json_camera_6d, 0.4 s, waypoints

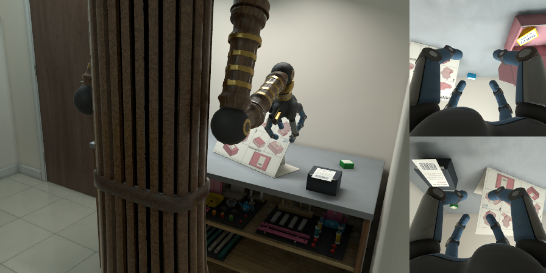R 336 -18 1460, 20 74 64, -28 -59 76, 71, tips 0 -46 179, 45 0 179, 0 45 179, -45 0 179. L -132 -114 1713, 20 74 65, -94 33 -10, 100, tips 0 60 179, 59 0 179, 0 -60 179, -60 0 179. Base. Camera 1447, 4 -96 -29
{"right": {"position": [0.336, -0.018, 1.460], "rotation": [-0.938, 0.332, -0.096, -0.285, -0.586, 0.759], "gripper": 0.071, "thumb": [0.000, -0.046, 0.179], "index": [0.045, 0.000, 0.179], "middle": [0.000, 0.045, 0.179], "ring": [-0.045, 0.000, 0.179]}, "left": {"position": [-0.132, -0.114, 1.713], "rotation": [0.288, 0.587, -0.757, -0.937, 0.334, -0.098], "gripper": 0.100, "thumb": [0.000, 0.060, 0.179], "index": [0.059, 0.000, 0.179], "middle": [0.000, -0.060, 0.179], "ring": [-0.060, 0.000, 0.179]}, "base": [0.000, 0.000, 0.000]}

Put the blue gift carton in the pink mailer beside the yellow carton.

{"right": {"position": [0.332, 0.084, 1.492], "rotation": [-0.938, 0.332, -0.096, -0.285, -0.585, 0.759], "gripper": 0.072, "thumb": [0.000, -0.046, 0.179], "index": [0.046, 0.000, 0.179], "middle": [0.000, 0.046, 0.179], "ring": [-0.045, 0.000, 0.179]}, "left": {"position": [-0.137, -0.012, 1.744], "rotation": [0.288, 0.587, -0.757, -0.937, 0.335, -0.097], "gripper": 0.100, "thumb": [0.000, 0.059, 0.179], "index": [0.059, 0.000, 0.179], "middle": [0.000, -0.059, 0.179], "ring": [-0.059, 0.000, 0.179]}, "base": [0.000, 0.000, 0.000]}
